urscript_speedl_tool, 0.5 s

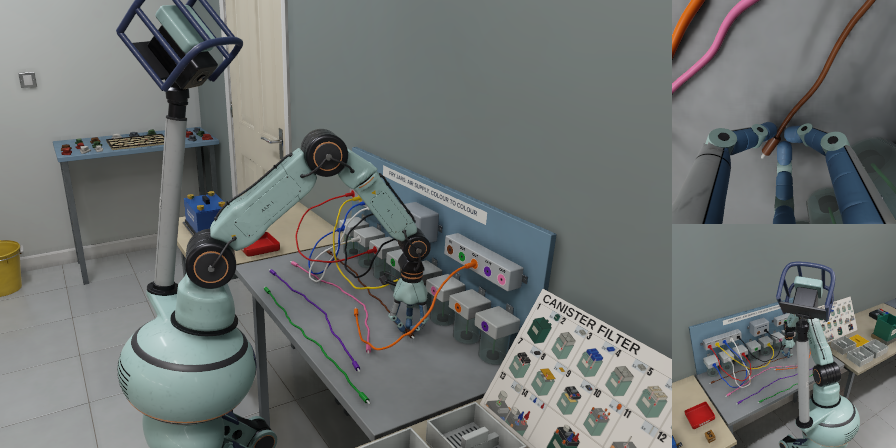R 203 854 1385, -1 100 1, 93 1 36, 11, tips 0 -18 145, 8 5 144, -12 8 143. Base. Camera 871, 0 37 93, 100 0 0

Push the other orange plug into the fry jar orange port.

speedl(in_tool([0.000, -0.002, -0.041, 0.00, 0.00, 0.00]), a=5)
rq_move(183)
set_thumb([0.000, -0.003, 0.001])
set_index([0.005, 0.001, 0.001])
set_middle([-0.002, 0.002, 0.002])
set_base([0.000, 0.000, 0.000])
